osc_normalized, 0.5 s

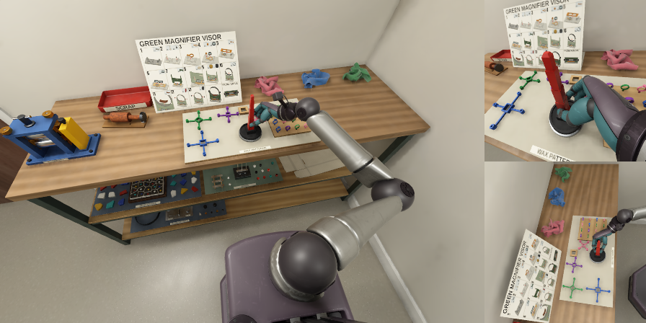R 593 27 81, -2 70 -71, 100 4 1, 6, tips 16 33 124, 16 62 125, 6 45 62, -10 43 56, -22 42 50. Base. Camera 14 143 643, 57 -8 -82, -13 -99 0

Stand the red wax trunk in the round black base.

[0.000, 0.000, -0.006, 0.000, 0.000, 0.000, 0.85, -0.014, -0.118, 0.037, -0.014, 0.117, 0.039, 0.000, 0.000, 0.000, 0.000, 0.000, 0.000, 0.000, 0.000, 0.000, 0.000, 0.000, 0.000]
